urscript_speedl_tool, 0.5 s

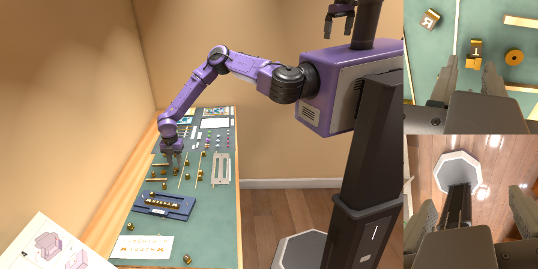R 581 231 1167, 0 100 0, 96 0 27, 94. L -196 663 904, 0 100 0, -99 0 15, 33. Base. Camera 729, -6 50 86, 99 11 0

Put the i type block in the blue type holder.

speedl(in_tool([0.000, 0.000, 0.000, 0.00, 0.00, 0.00]), a=5) # right
rq_move(0) # right
speedl(in_tool([-0.018, 0.005, 0.006, 0.00, 0.01, -0.03]), a=5) # left
rq_move(165) # left
set_base([0.000, 0.000, 0.000])
